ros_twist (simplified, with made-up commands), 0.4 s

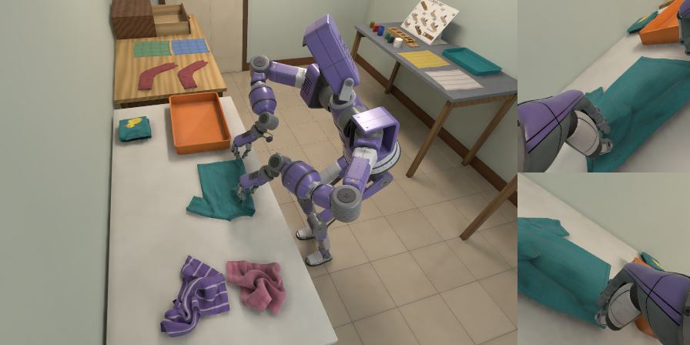R 493 -103 55, 7 -1 -100, 98 -17 7, 6, tips 15 36 124, 21 58 125, 4 58 125, -12 58 122. L 524 126 58, 7 -2 -100, -96 25 -7, 8, tips 15 -35 124, 21 -58 126, 4 -59 126, -12 -59 122. Base. Camera 763 932 1034, -23 -66 -71, -96 28 5

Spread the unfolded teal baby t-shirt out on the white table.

right_twist: {linear: {x: 0.001, y: 0.000, z: -0.003}, angular: {x: 0.00, y: 0.01, z: -0.02}}
right_gripper: {position: 0.007}
right_thumb: {thumb_x: 0.000, thumb_y: 0.000, thumb_z: 0.000}
right_index: {index_x: 0.000, index_y: 0.000, index_z: 0.000}
right_middle: {middle_x: 0.000, middle_y: 0.000, middle_z: 0.000}
right_ring: {ring_x: 0.000, ring_y: 0.000, ring_z: 0.000}
left_twist: {linear: {x: -0.006, y: -0.001, z: -0.011}, angular: {x: 0.00, y: 0.00, z: 0.00}}
left_gripper: {position: 0.008}
left_thumb: {thumb_x: 0.000, thumb_y: 0.000, thumb_z: 0.000}
left_index: {index_x: 0.000, index_y: 0.000, index_z: 0.000}
left_middle: {middle_x: 0.000, middle_y: 0.000, middle_z: 0.000}
left_ring: {ring_x: 0.000, ring_y: 0.000, ring_z: 0.000}
cmd_vel: {linear: {x: 0.000, y: 0.000}, angular: {z: 0.000}}
